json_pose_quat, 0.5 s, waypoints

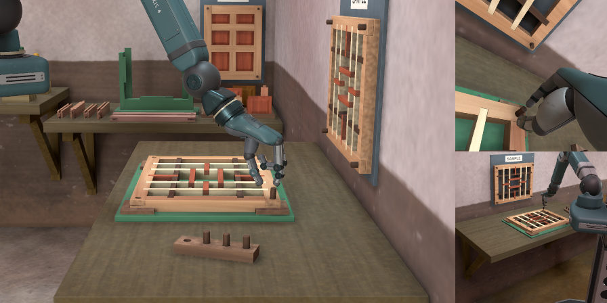R 335 -585 75, 7 -9 -99, 37 -92 11, 10, tips 15 29 124, 15 65 126, 6 42 73. Base. Camera -569 -1422 413, 67 71 -22, 73 -69 1
{"arm": {"position": [0.335, -0.585, 0.075], "rotation": [0.053, 0.980, 0.189, 0.026], "gripper": 0.010, "thumb": [0.015, 0.029, 0.124], "index": [0.015, 0.065, 0.126], "middle": [0.006, 0.042, 0.073]}, "base": [0.000, 0.000, 0.000]}

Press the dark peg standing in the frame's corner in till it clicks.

{"arm": {"position": [0.333, -0.579, 0.074], "rotation": [0.079, 0.980, 0.179, 0.039], "gripper": 0.009, "index": [0.015, 0.065, 0.125], "middle": [0.006, 0.043, 0.074]}}
